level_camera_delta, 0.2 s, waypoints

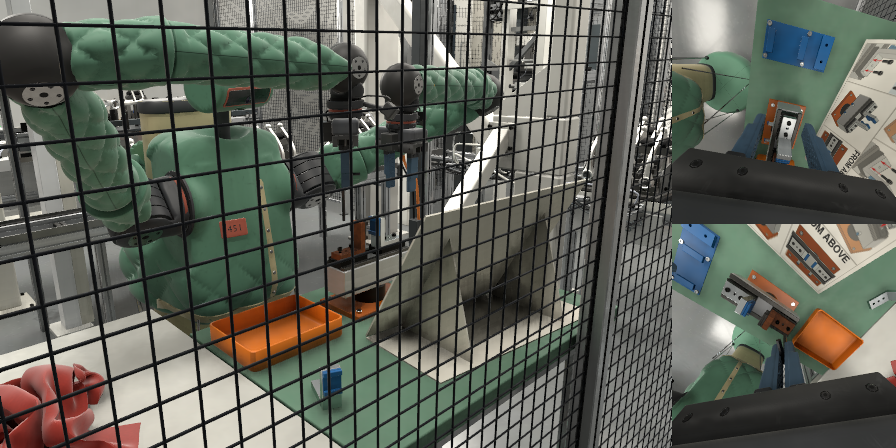R 16 219 1057, 0 100 0, -4 0 -100, 4. L 134 256 1195, 0 100 1, 65 0 -76, 50. Camera 1310, -1 28 96, 100 2 0

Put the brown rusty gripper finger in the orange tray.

R462487463500500500496 L462509457500500500500
